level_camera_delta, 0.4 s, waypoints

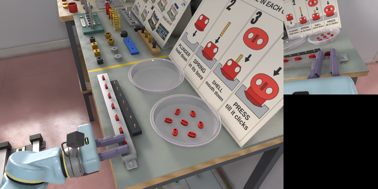R -50 412 294, 95 1 32, 32 0 -95, 20. Base. Camera 445, -1 66 75, 100 2 0

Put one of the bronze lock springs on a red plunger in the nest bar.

R500490500500500500500 B500499500
